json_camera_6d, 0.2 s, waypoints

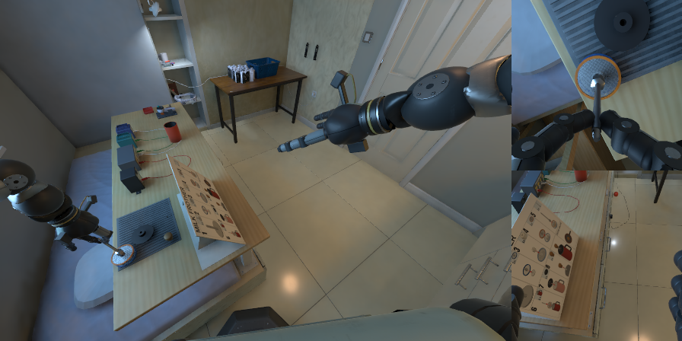R 123 -87 425, -51 2 86, 76 -47 46, 126, tips 0 -75 145, 23 74 147, 0 74 147, -23 74 147. L -518 233 572, -2 70 71, 100 -2 4, 2, tips 0 11 144, 23 -79 145, 0 -9 146, -23 -78 145. Base. Camera 739, 0 -70 -71
{"right": {"position": [0.123, -0.087, 0.425], "rotation": [-0.410, -0.885, -0.221, 0.759, -0.465, 0.456], "gripper": 0.126, "thumb": [0.000, -0.075, 0.145], "index": [0.023, 0.074, 0.147], "middle": [0.000, 0.074, 0.147], "ring": [-0.023, 0.074, 0.147]}, "left": {"position": [-0.518, 0.233, 0.572], "rotation": [-0.042, -0.711, 0.702, 0.999, -0.018, 0.042], "gripper": 0.002, "thumb": [0.000, 0.011, 0.144], "index": [0.023, -0.079, 0.145], "middle": [0.000, -0.009, 0.146], "ring": [-0.023, -0.078, 0.145]}, "base": [0.000, 0.000, 0.000]}

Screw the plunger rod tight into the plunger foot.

{"right": {"position": [0.122, -0.087, 0.425], "rotation": [-0.410, -0.885, -0.221, 0.759, -0.465, 0.456], "gripper": 0.126, "thumb": [0.000, -0.075, 0.145], "index": [0.023, 0.074, 0.147], "middle": [0.000, 0.074, 0.147], "ring": [-0.023, 0.074, 0.147]}, "left": {"position": [-0.518, 0.232, 0.571], "rotation": [-0.064, -0.713, 0.699, 0.998, -0.043, 0.048], "gripper": 0.003, "thumb": [0.000, 0.012, 0.144], "index": [0.023, -0.080, 0.145], "middle": [0.000, -0.010, 0.146], "ring": [-0.023, -0.079, 0.145]}, "base": [0.000, 0.000, 0.000]}
